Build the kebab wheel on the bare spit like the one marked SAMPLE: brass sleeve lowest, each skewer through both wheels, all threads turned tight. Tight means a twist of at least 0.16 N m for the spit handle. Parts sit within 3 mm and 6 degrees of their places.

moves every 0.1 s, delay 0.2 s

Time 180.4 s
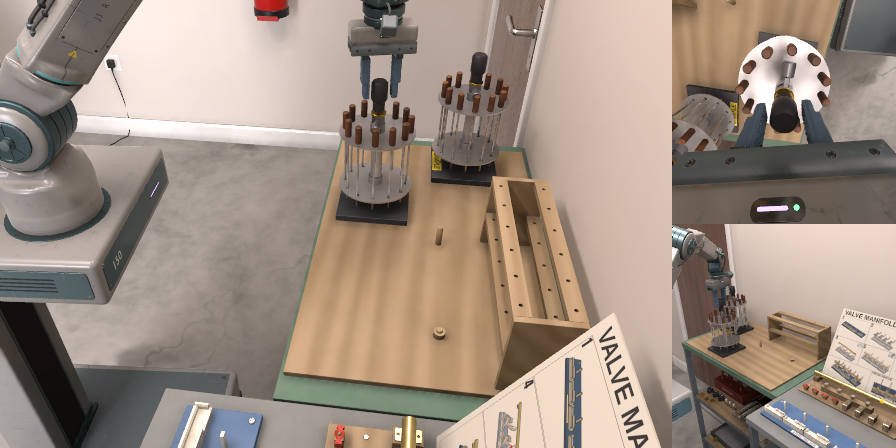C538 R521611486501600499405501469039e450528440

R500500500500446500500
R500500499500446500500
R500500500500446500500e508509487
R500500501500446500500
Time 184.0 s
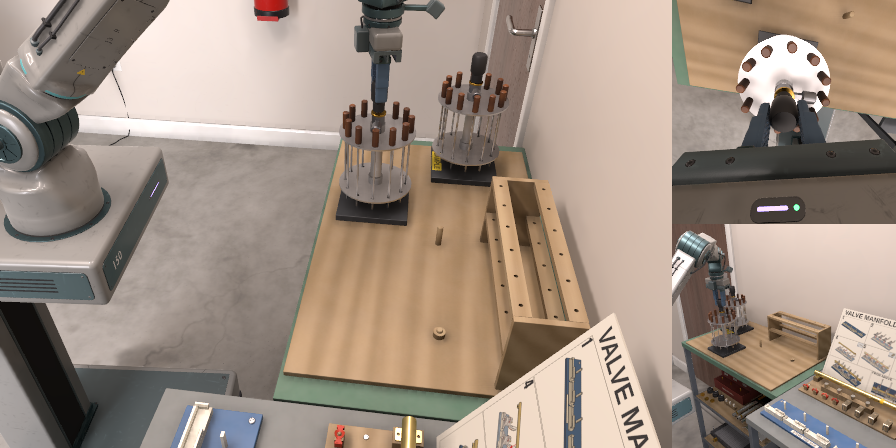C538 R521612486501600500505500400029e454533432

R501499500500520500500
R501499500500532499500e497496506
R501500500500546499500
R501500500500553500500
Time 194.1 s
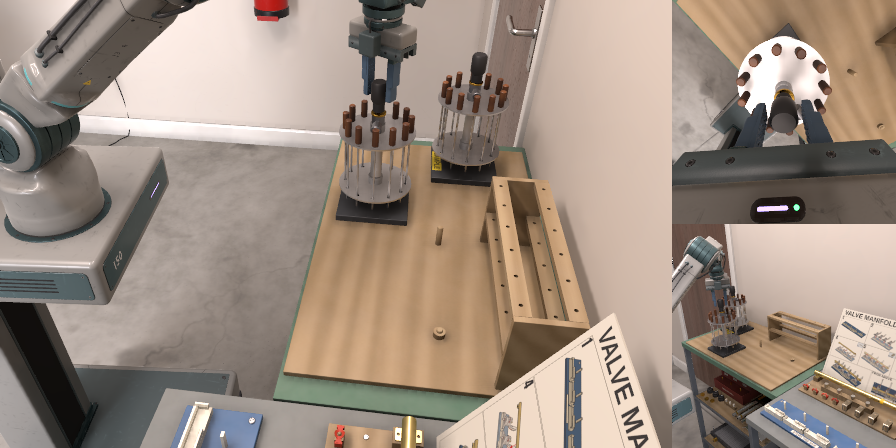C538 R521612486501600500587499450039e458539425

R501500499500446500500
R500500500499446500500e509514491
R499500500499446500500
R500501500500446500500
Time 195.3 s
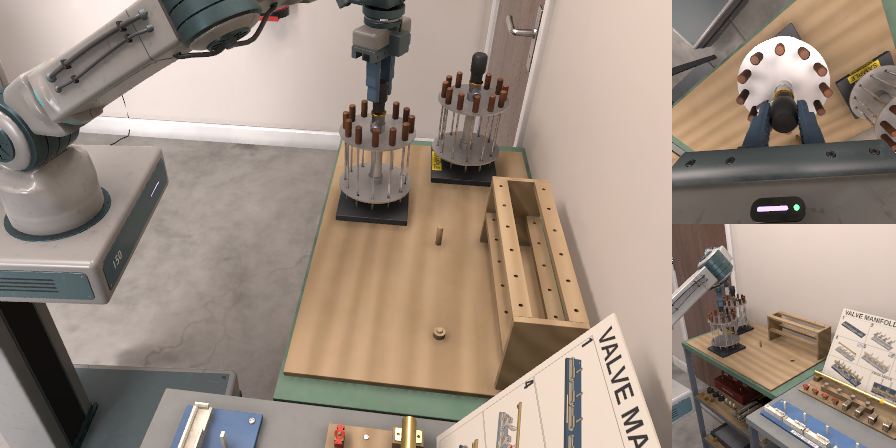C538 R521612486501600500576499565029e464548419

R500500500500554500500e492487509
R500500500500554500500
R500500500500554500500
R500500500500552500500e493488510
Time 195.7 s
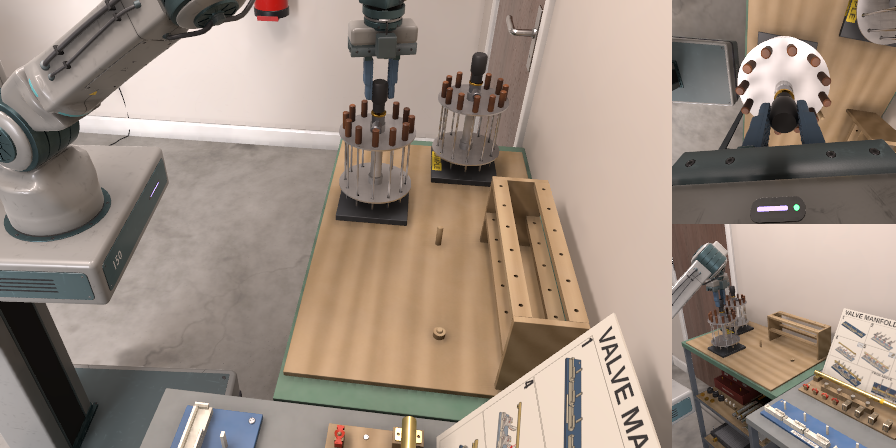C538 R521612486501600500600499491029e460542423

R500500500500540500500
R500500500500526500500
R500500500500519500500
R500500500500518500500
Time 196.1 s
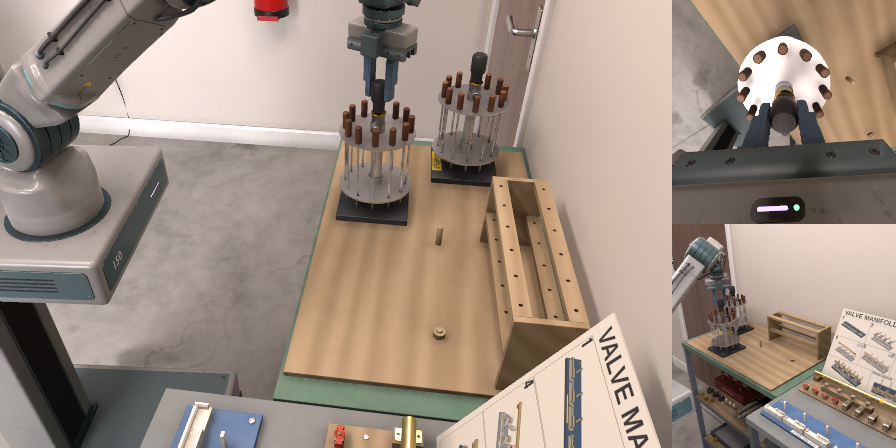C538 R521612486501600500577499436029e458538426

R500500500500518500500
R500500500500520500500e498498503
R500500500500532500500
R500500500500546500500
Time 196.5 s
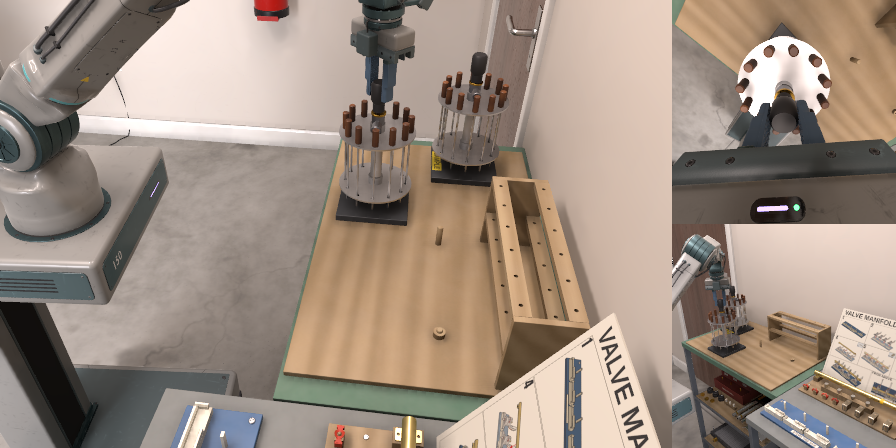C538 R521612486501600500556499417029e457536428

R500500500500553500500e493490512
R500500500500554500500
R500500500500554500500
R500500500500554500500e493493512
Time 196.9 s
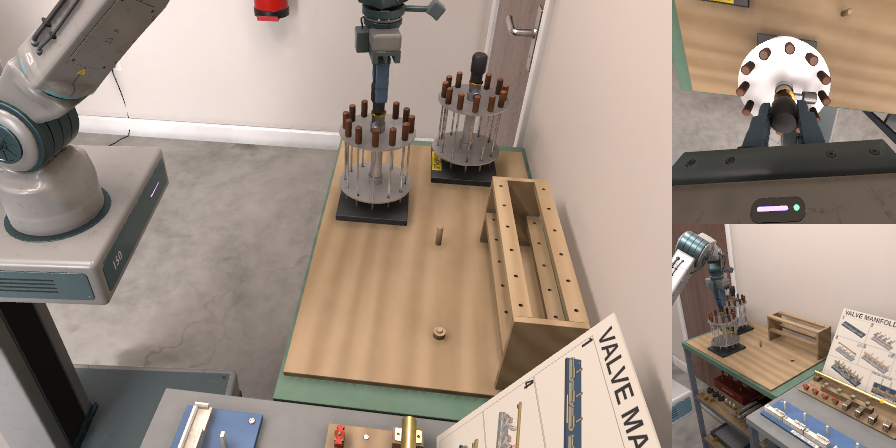C538 R521612486501600500487500401029e454532433

R500500500500554500500
R500500500500554500500
R500500500500554500500
R500500500500554500500e495495510
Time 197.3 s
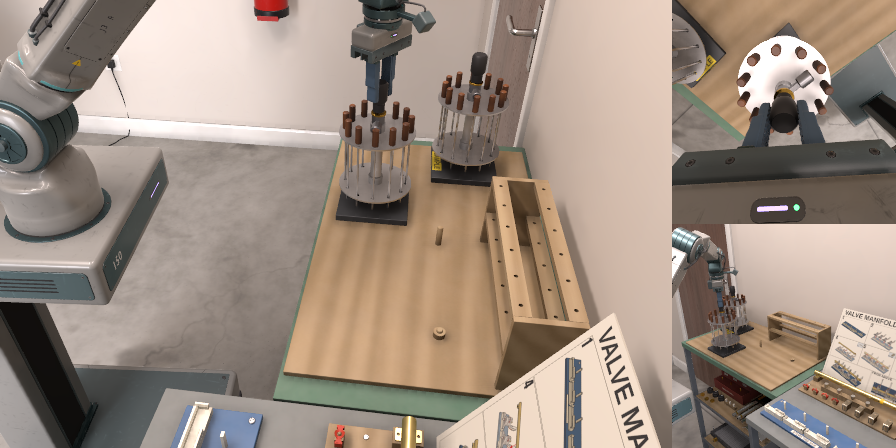C538 R521612486501600499420500440029e451529439

R500500500500554500500
R500500500500554500500
R500500500500554500500
R500500500500550500500
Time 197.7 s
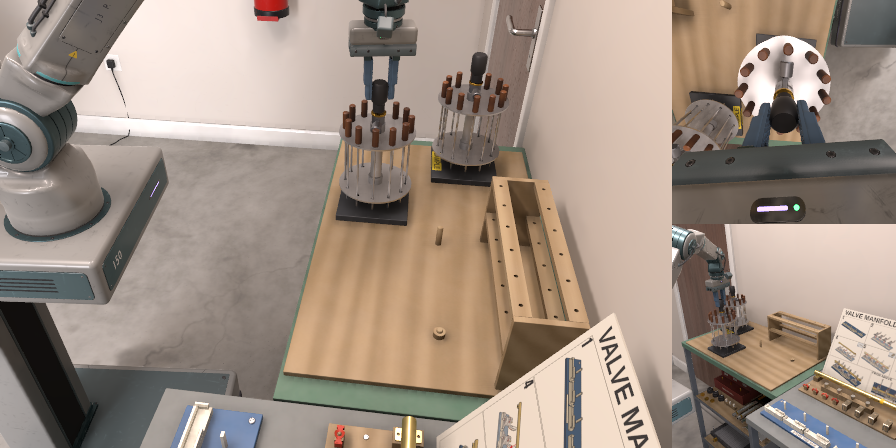C538 R521612486501600499401501516029e448527444

R500500500500532500500
R500500500500512500500
hold
hold
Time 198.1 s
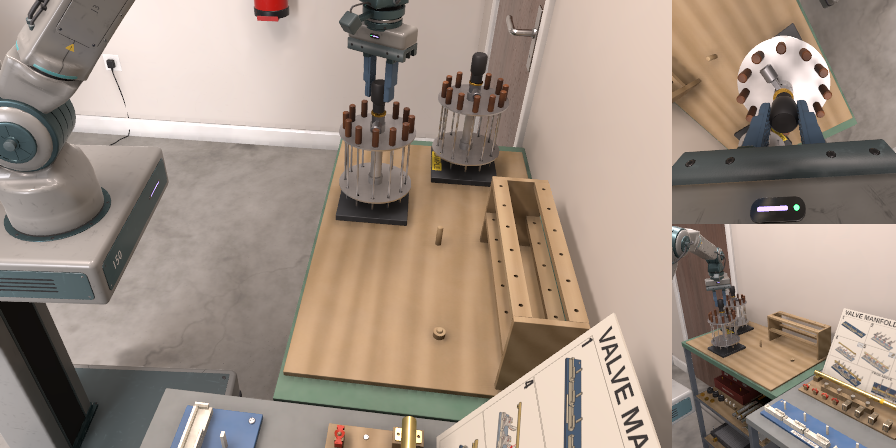C538 R521612486501600500420501560029e447526447

R500500500500492500510e502502495
R500500500500482500500
R500500500500467500500
R500500500500454500500
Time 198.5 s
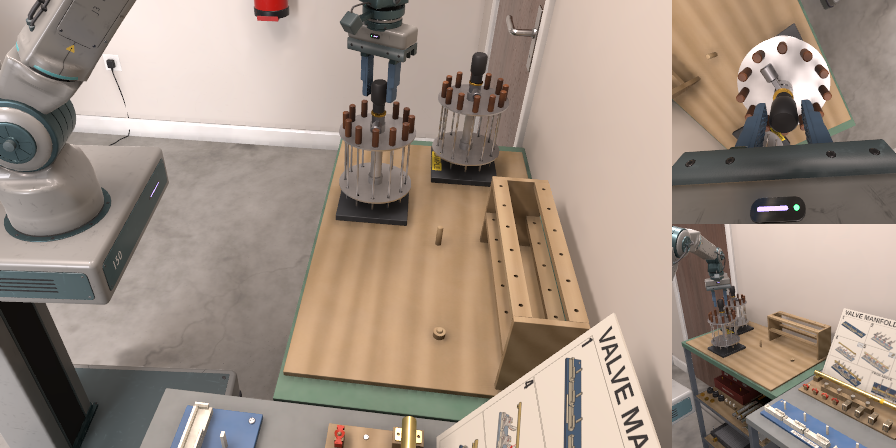C538 R521612486501600499413501550039e447526446

R500500500500447500500e506504487
R500500499500446500500
R500500499500446500500
R500500500500446500500e507506487
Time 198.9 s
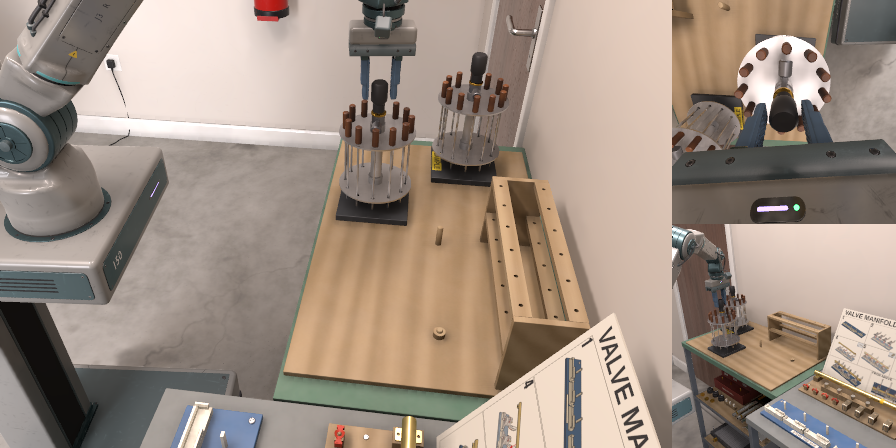C538 R521612486501600499402501479039e449528441

R500500500500446500500
R500500500500446500500
R499500500500446500500e508508486
R500500500500446500500
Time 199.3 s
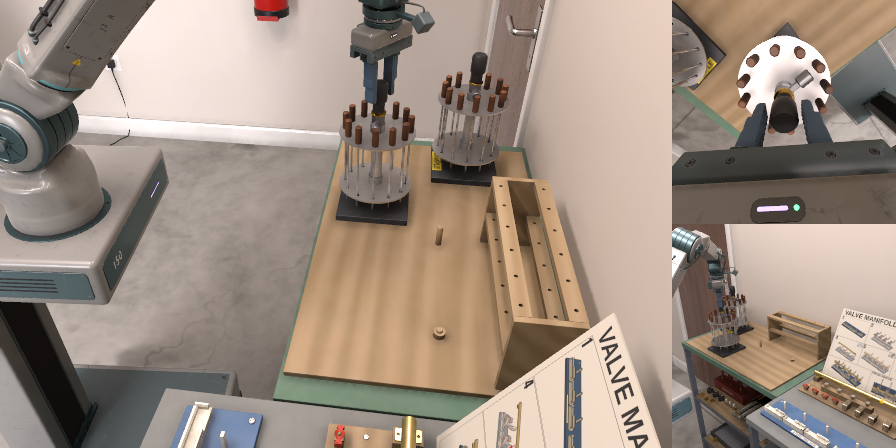C538 R521612486501600500447500415039e452530436

R501500499500446500500
R500500500500446500500e508510488
R499500501499446500500
R500500499499446500500
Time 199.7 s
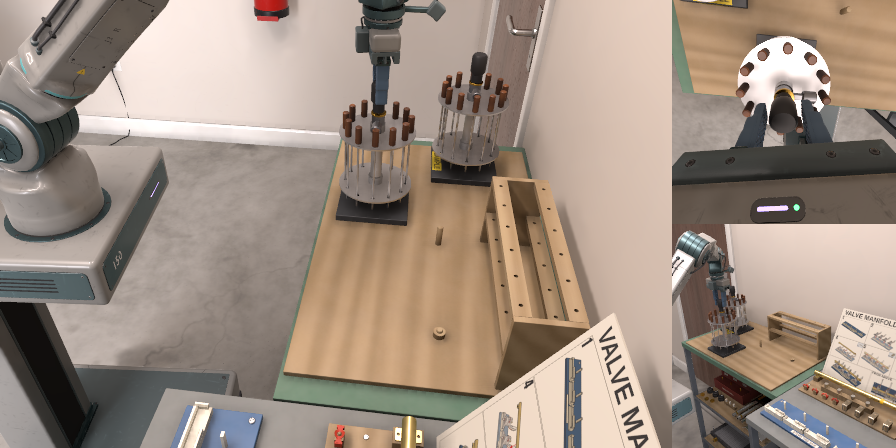C538 R521612486501600500534499406039e455534430

R500500500500446500500e509512487
R500500500500446500500
R500500499500446500500
R500500501500446500500e509514489
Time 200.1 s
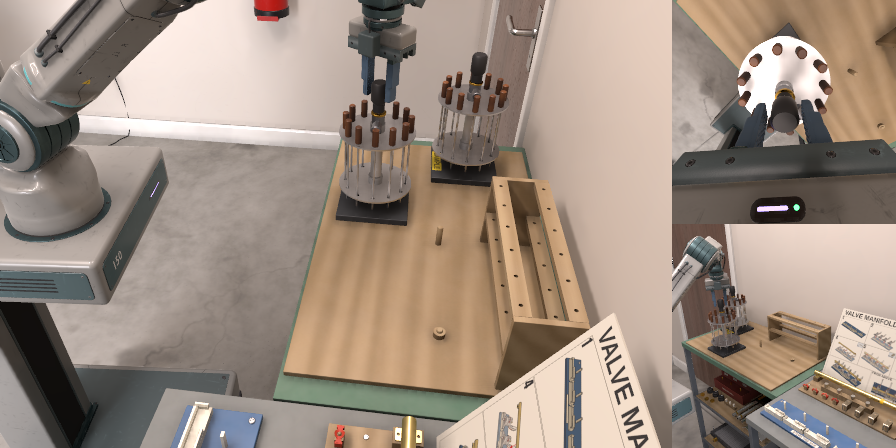C538 R521612486501600500587499450039e459539425

R500500500500446500500
R500501499500446500500
R499500500500446500500e508514491
R500500501500446500500
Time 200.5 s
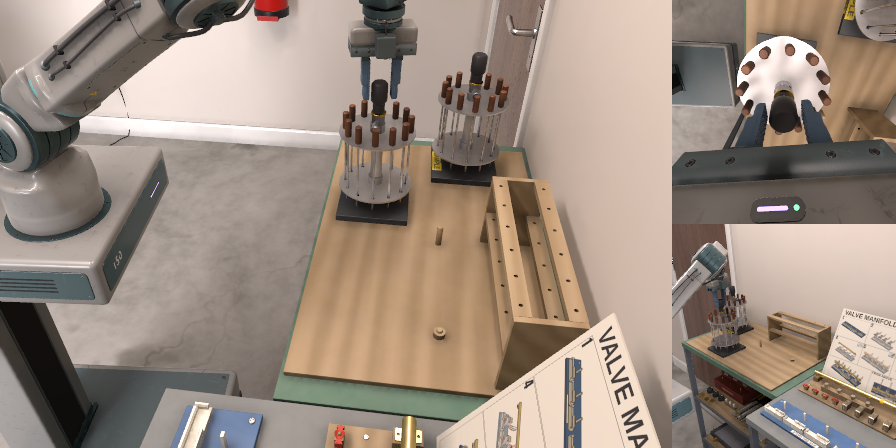C538 R521612486501600500596499528039e462544421

R501500500500446500500e509516493
R500500500499451500500
R499500500500476500500
R500500500500506500488
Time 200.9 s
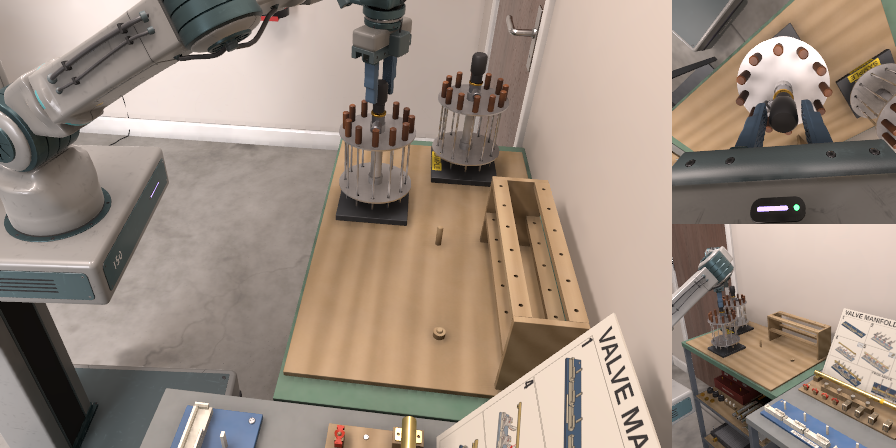C538 R521612486501600500549500587039e465551418

R500500500500531500500e496493503
R500500500500546499500
R500500500500553500500
R500500500500554500500e493487508
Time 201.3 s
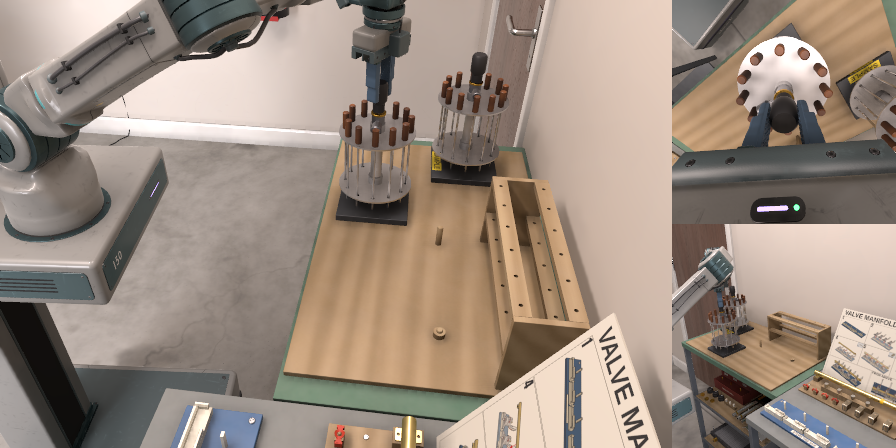C538 R521612486501600500576499565029e464548419

R500500500500554500500
R500500500500554500500
R500500500500555500500e492487509
R500500500500552500500
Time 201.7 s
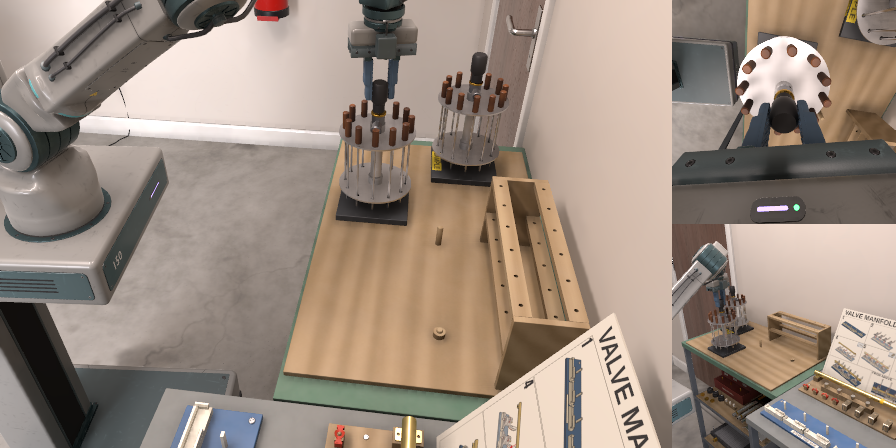C538 R521612486501600500600499491029e460542423

R500499500500539500500
R500499500500526500500
R500499500500519500500
R500499500500518500500
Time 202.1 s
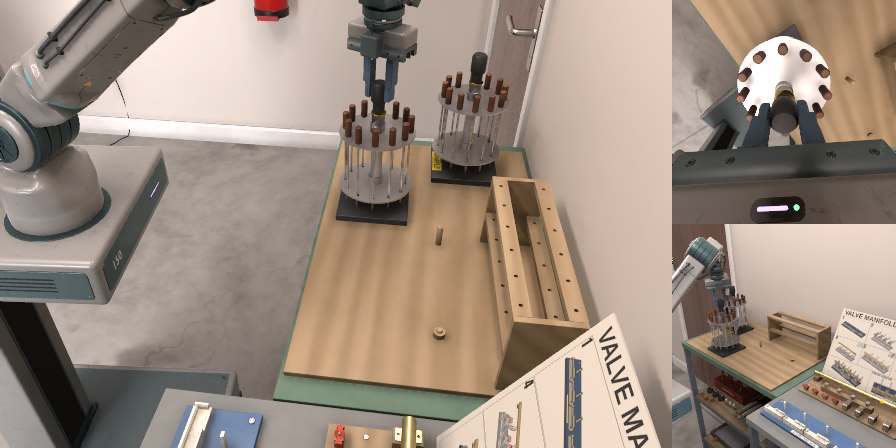C538 R521612486501600500577499436029e458538426

R500499500500518500500e498498502
R500499500500520500500
R499500500500532500500
R499500500500546500500
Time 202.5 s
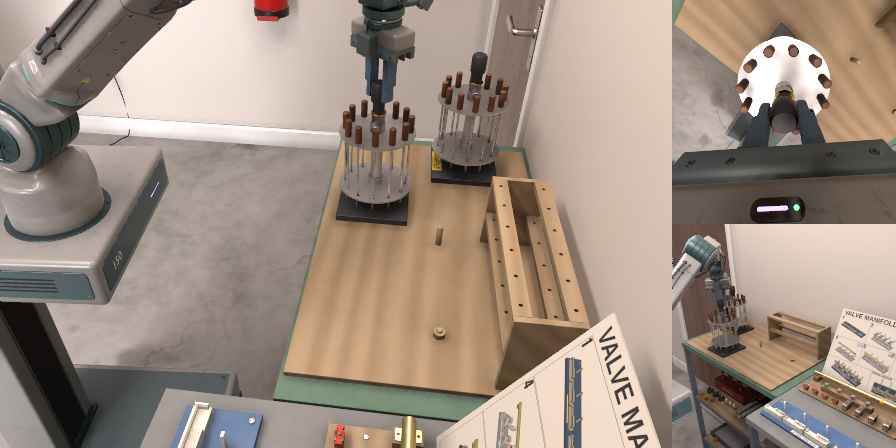C538 R521612486501600500556499417029e457536428

R499500500500553500500e493491511
R499500500500551500500
R499500500500539501500
R499499500500526500500
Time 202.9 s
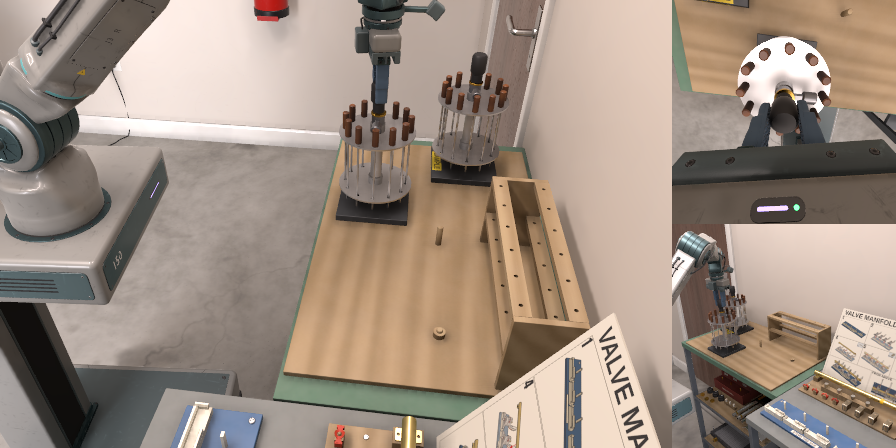C538 R521612486502600500489500401029e454532432

R500499500500519500500
R500499500500518500500
R500499500500518500500
R500499500500520500500
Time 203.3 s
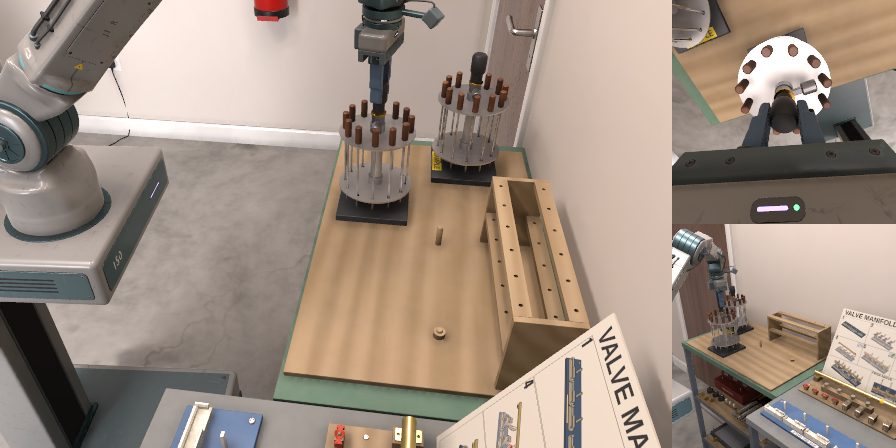C538 R521612486501600499456500410029e452531435

R499500500500532500500e497497505
R499500500500546500500
R500500500500553500500
R500500500500554500500
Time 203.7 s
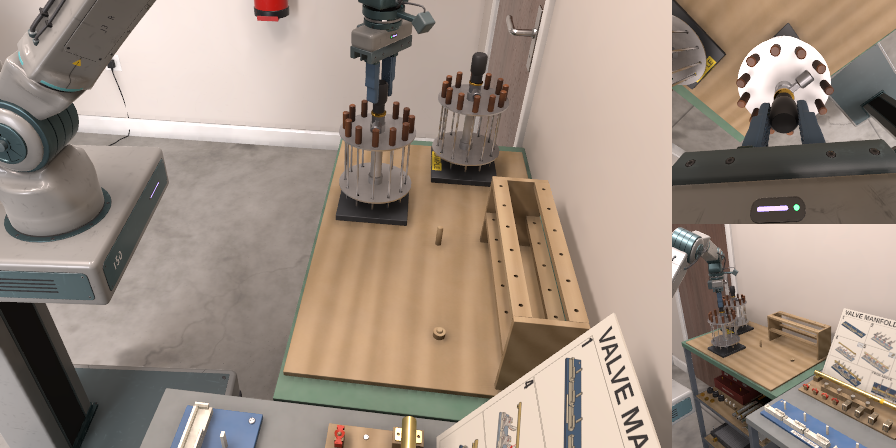C538 R521612486501600499420501440029e451529438

R500500500500554500500e494495511
R500500500500554500500
R500500500500554500500
R500500500500550500500
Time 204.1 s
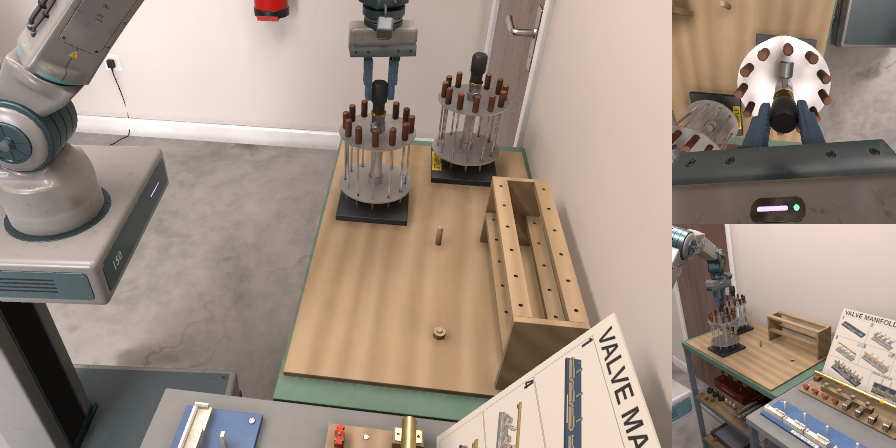C538 R521612486501600499401501516029e448527443

R500500500500532500500
hold
hold
R500499500500500500500
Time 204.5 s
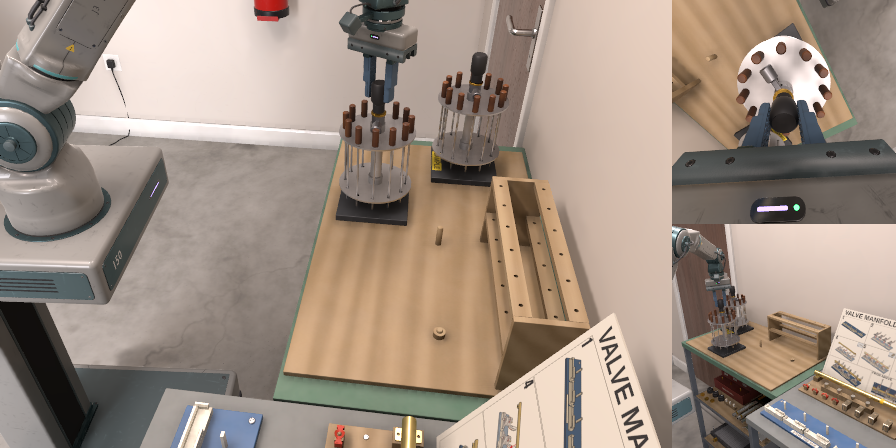C538 R521612486501600500420501560029e447526447

hold
R500500500500499500510
R500500500500492500500
R500499500500482500500e503502493
R500500500500467500500
R500500499500454500500
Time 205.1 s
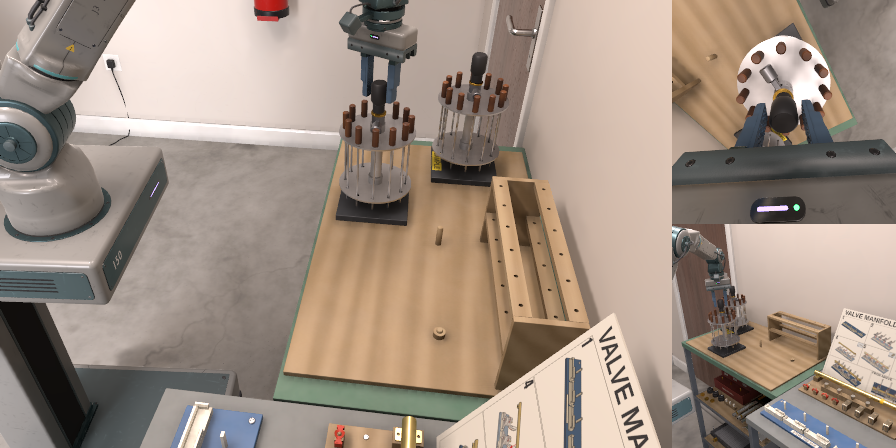C538 R521612486501600499416501554039e447526446

R500500500500447500500
R500500500500446500500e507505486
R500500500500446500500
R500500499500446500500
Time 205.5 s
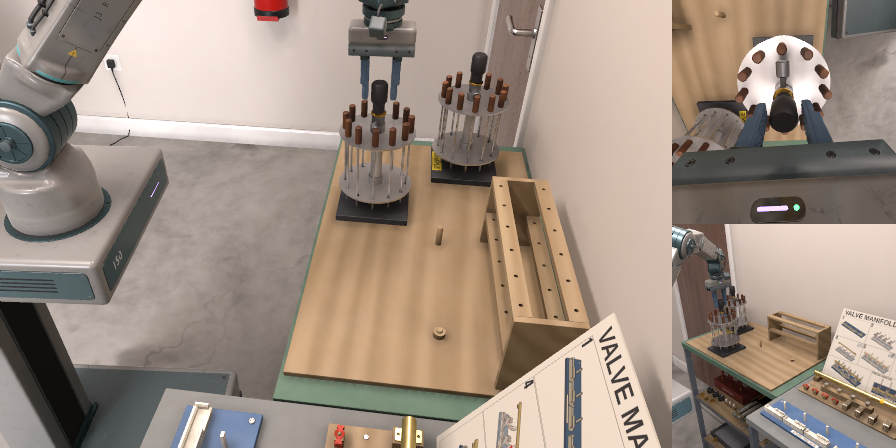C538 R521612486501600499401501489039e449528441

R499500500500446500500
R500500500500446500500e508508486
R500500500500446500500
R500500499500446500500
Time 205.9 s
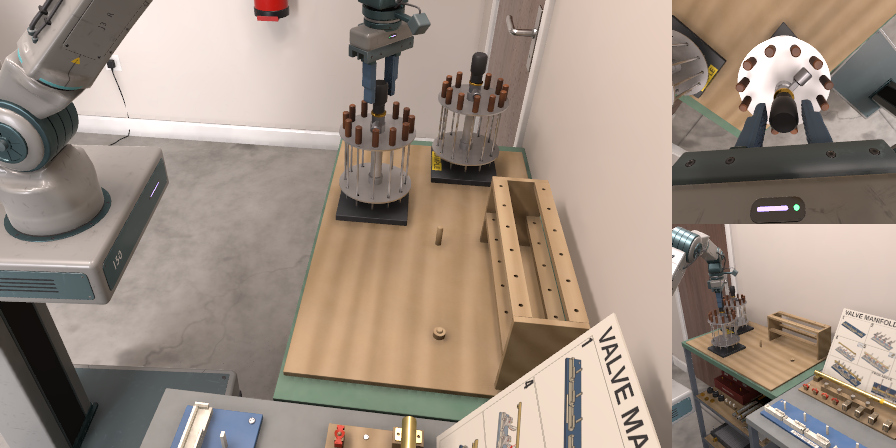C538 R521612486501600500439500421039e452530436

R499500500500446500500e508510487
R500500500500446500500
R501500500499446500500
R500500500499446500500e509511488
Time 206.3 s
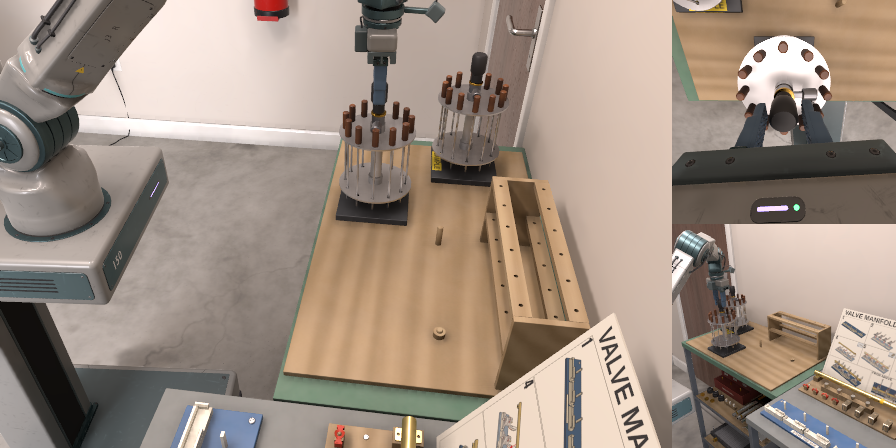C538 R521612486501600500515500401039e455534430

R499500500500446500500
R500500499500446500500
R500500500500446500500e509513489
R500500501500446500500
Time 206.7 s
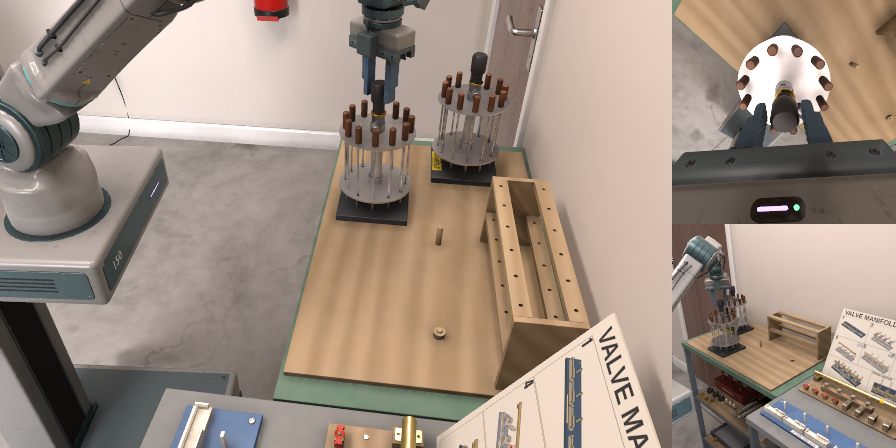C538 R521612486501600500581499442039e458539425

R500501500500446500500
R499500500500446500500e509515491
R499500500499446500500
R501500499500446500500
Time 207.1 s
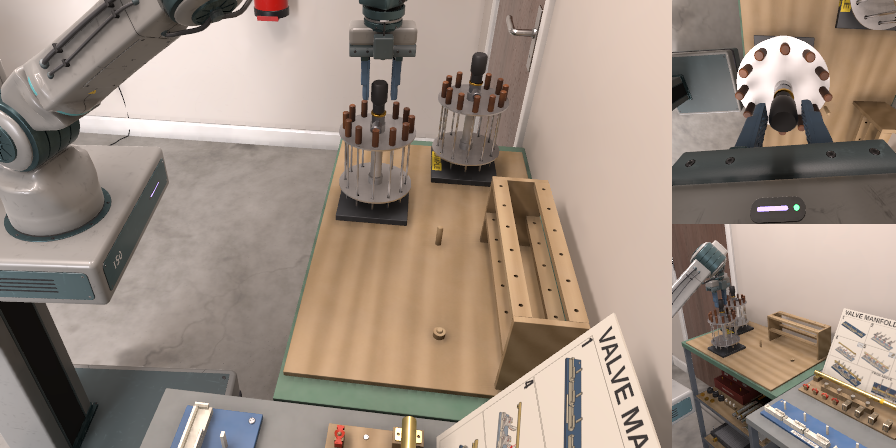C538 R521612486501600500598499518039e462545420

R500500500500446500500e508515493
R500500500500451500500
R500500500500476500500
R500500500500506500488
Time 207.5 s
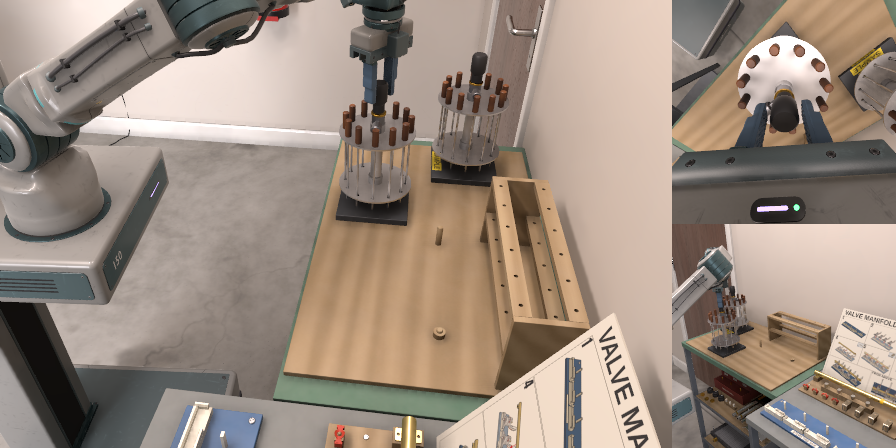C538 R521612486501600500556499583039e465551417

R500500500500531500500
R500500500500546500500e495489505
R500500500500552500500
R500500500500553500500
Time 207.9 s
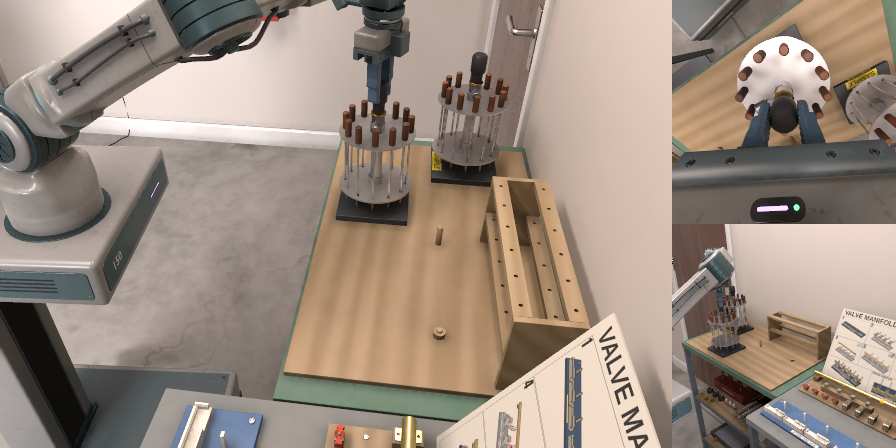C538 R521612486501600500569499573029e464548419

R500500500500554500500e492487508
R500500500500554500500
R500500500500554500500
R500500500500553500500e492488510
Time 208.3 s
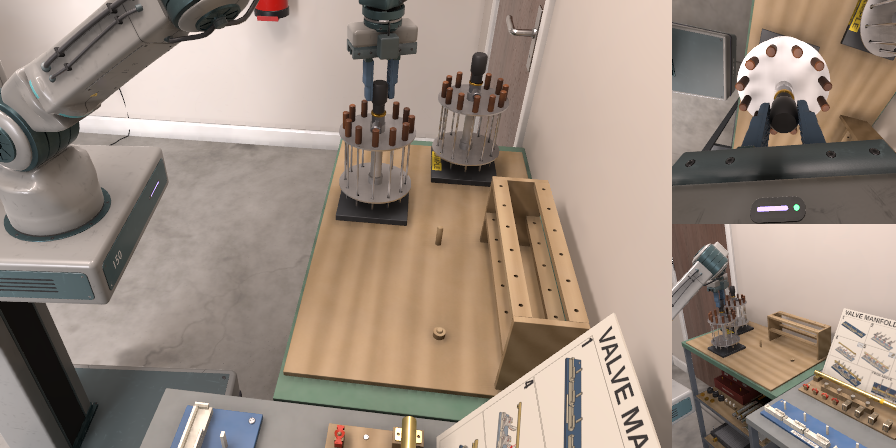C538 R521612486501600500600499502029e461542422

R500500500500553500500
R500500500500553500500
R499500500500554500500e493489511
R499500500500554500500
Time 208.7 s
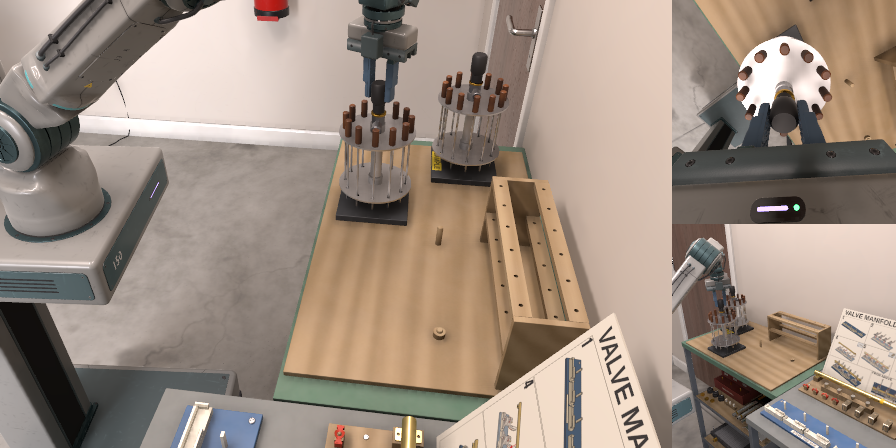C538 R521612486501600500572499430029e457537427

R499500500500553500500
R499500500500553500500
R499500500500553501500e494493511
R499500500500551501500
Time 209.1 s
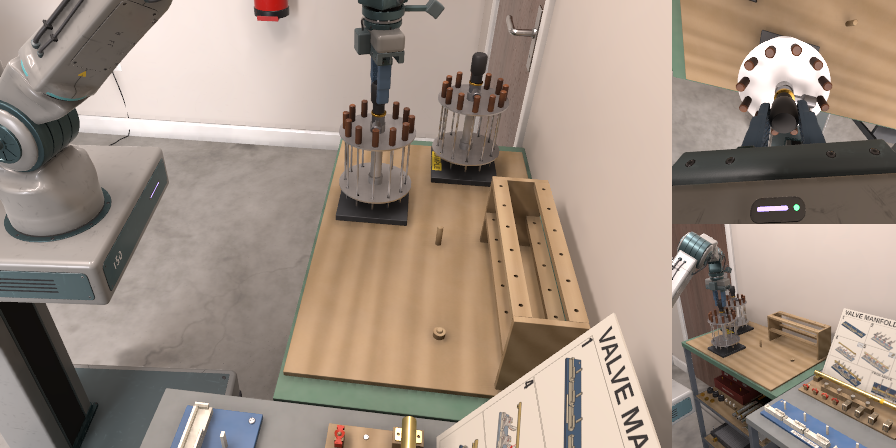C538 R521612486502600500501500400029e454532433

R500500500500539500500
R500500500500526500500
R500500500500519500500
R500500500500517500500
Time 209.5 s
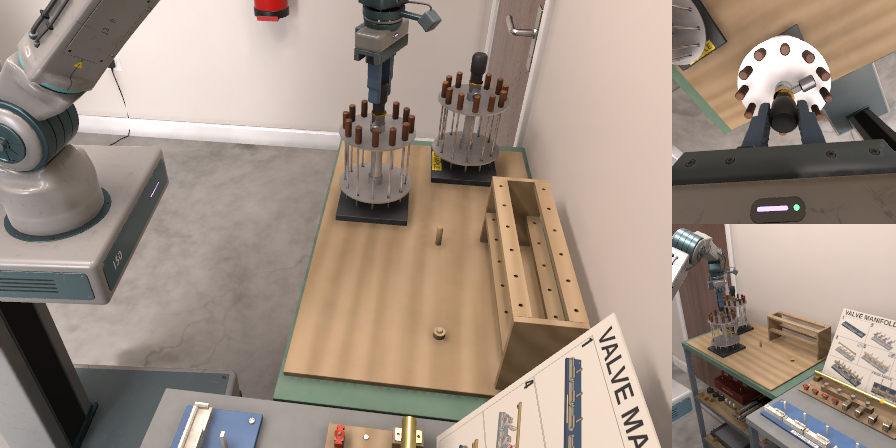C538 R521612486501600500440500420029e452530436

R500500500500517500500
R500500500500518500500e499499502
R499500500500519500500
R500500500500520500500
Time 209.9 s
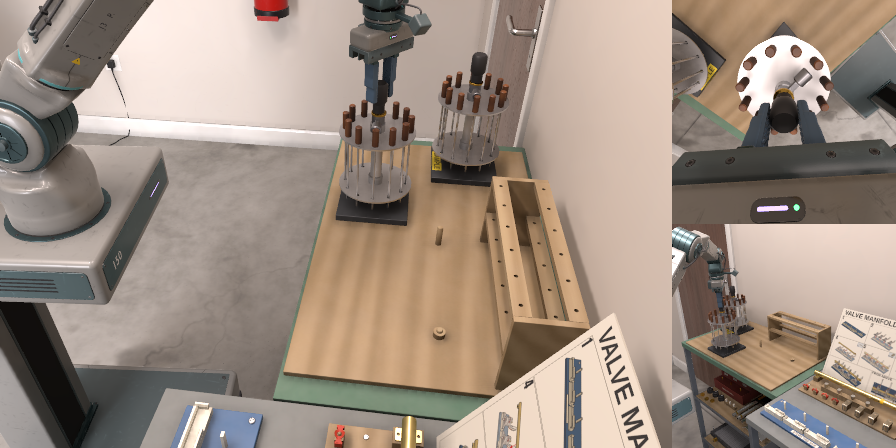C538 R521612486501600499421500439029e451529438

R500500500500520500500
R500500500500521500500
R500500500500521500500
R500500500500495500500
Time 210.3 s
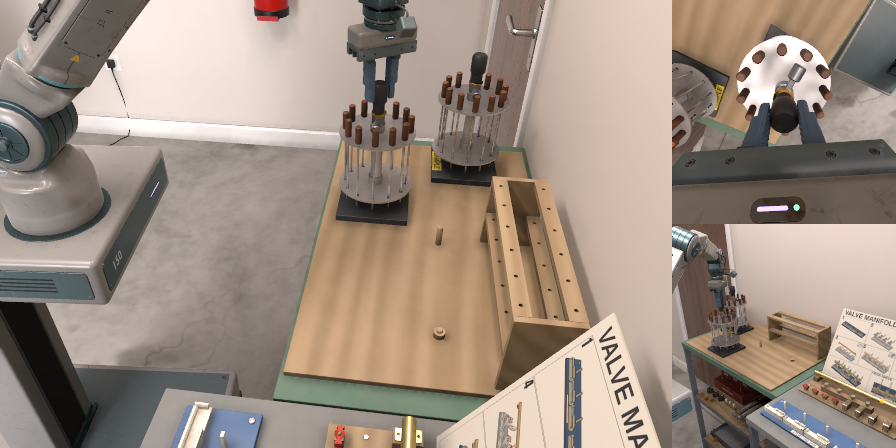C538 R521612486501600500407501464029e450528440

hold
hold
hold
hold
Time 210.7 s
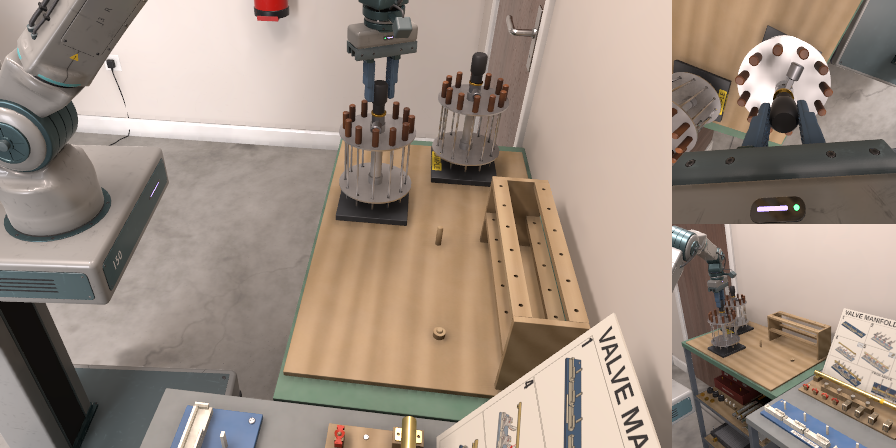C538 R521612486501600500407501464029e450528440

R500500500500500500490
R500500500500500500490
R500500500500500500490
hold
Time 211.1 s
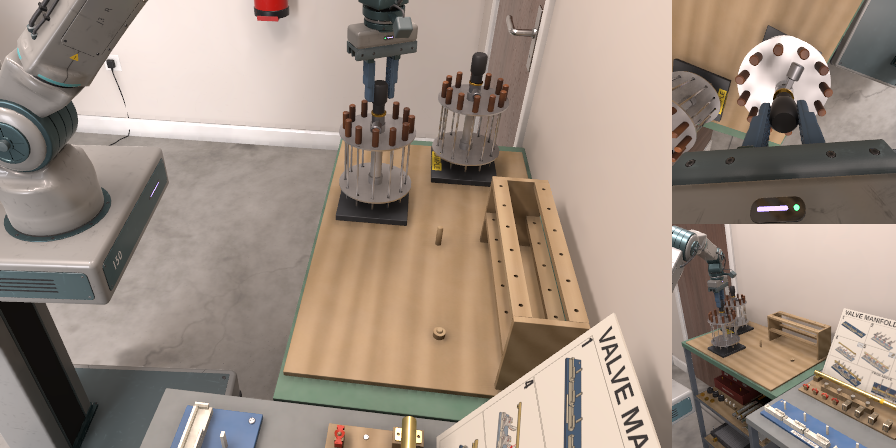C538 R521612486501600500407501464028e450528440

R500500500500501500500
R500500500500505500500
R500500500500510500500
R500500500500512500500
R500500500500512500500
R500500500500511500500
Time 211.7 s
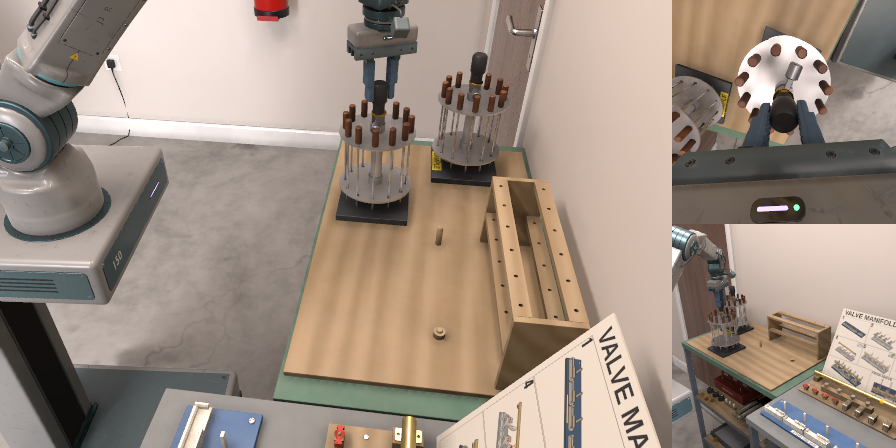C538 R521612486501600500403501475028e449528441

R500500500500510500500
R500500500500506500500
hold
hold
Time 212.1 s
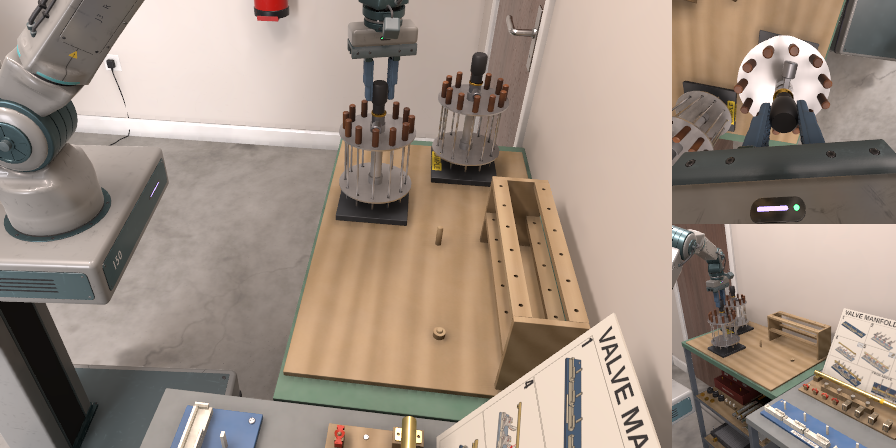C538 R521612486501600500401501487028e449527442

R500500500500504500500
R500500500500507500500
R500500500500506500500
hold
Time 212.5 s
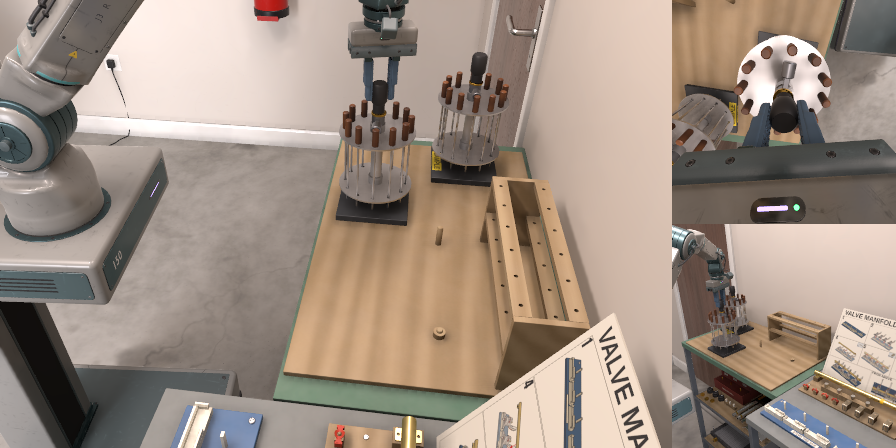C538 R521612486501600500400501491028e449527443

hold
R500500500500501500522
hold
hold
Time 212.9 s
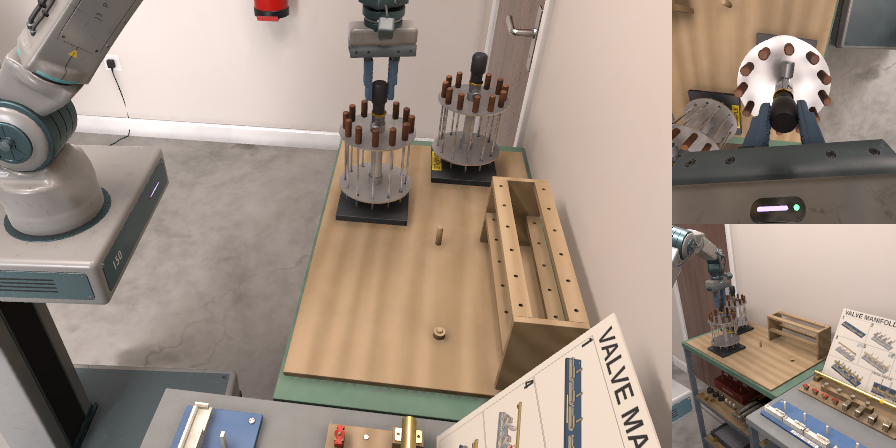C538 R521612486501600500400501494028e449527443

R500500500500500500500
R500498499
R500488499
R500476500e495496497
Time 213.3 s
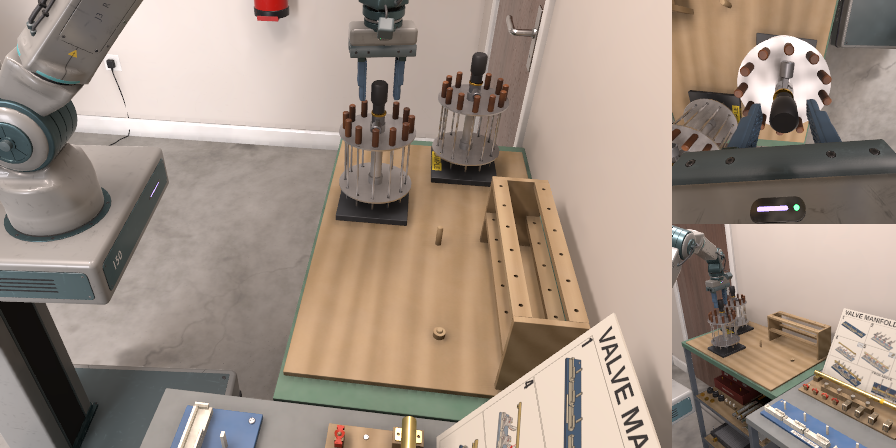C538 R521612486501600499400501495050e449527443

R497464499e491493496
R493458497
R482458494
R473465492
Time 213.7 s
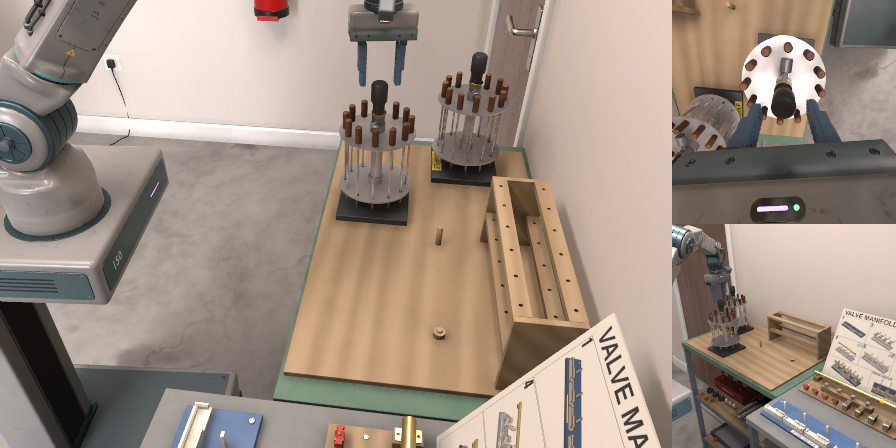C538 R521601485501600500400501495050e444524442

R474476492
R482485494
R491493497
hold
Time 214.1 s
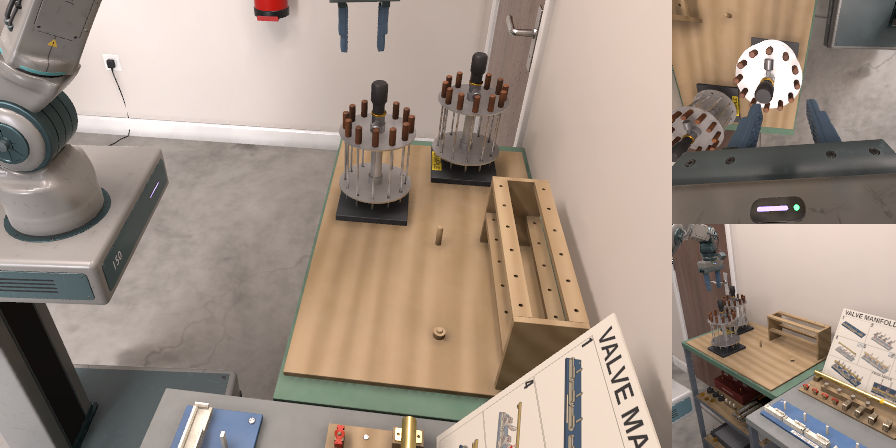C538 R511587482501600500400501495050e433517440

hold
hold
hold
hold
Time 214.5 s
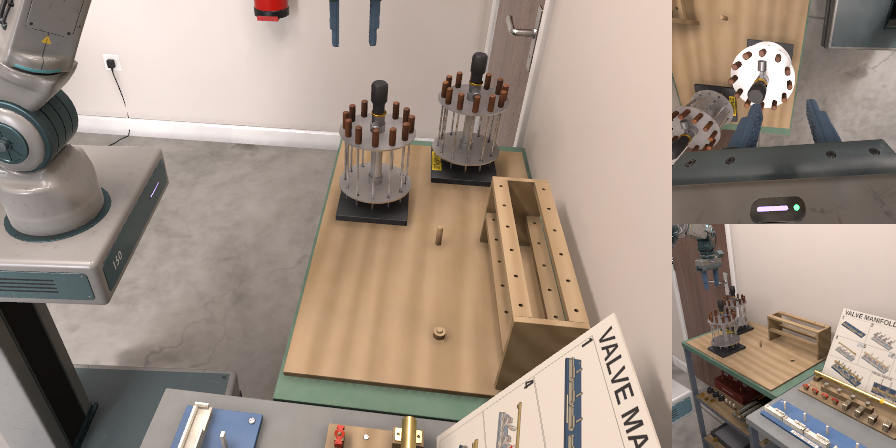C538 R510586482501600500400501495050e432516440

hold
hold
hold
hold
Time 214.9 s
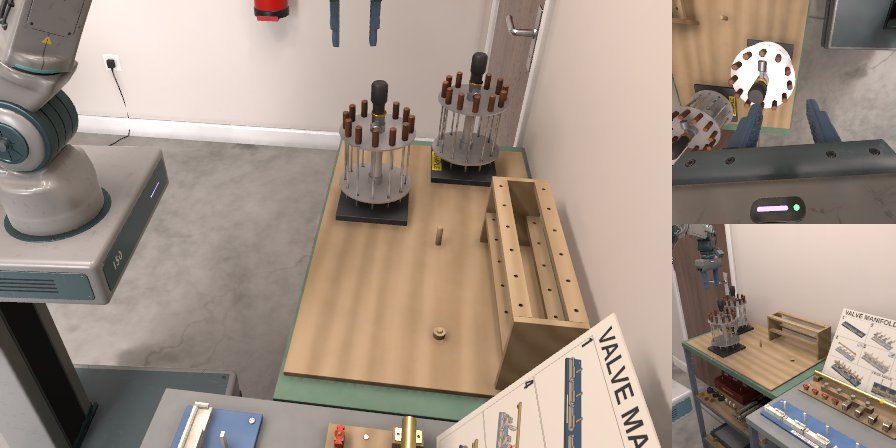C538 R510586482501600500400501495050e433516440

hold
hold
hold
hold
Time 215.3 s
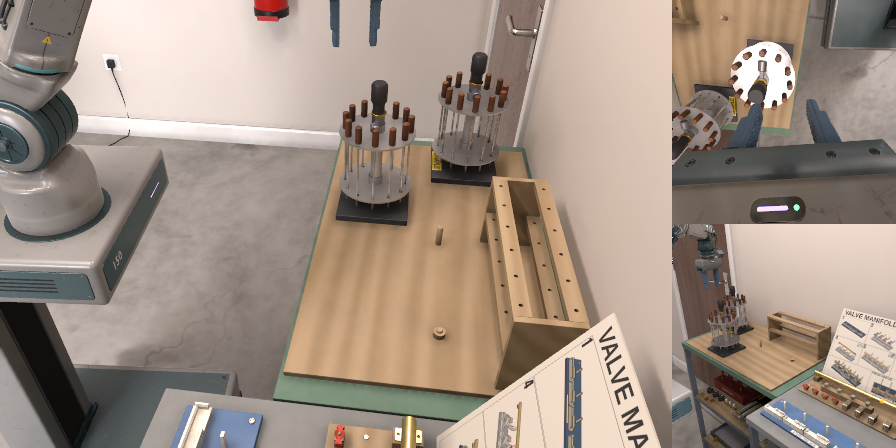C538 R510586482501600500400501495050e433516440

done
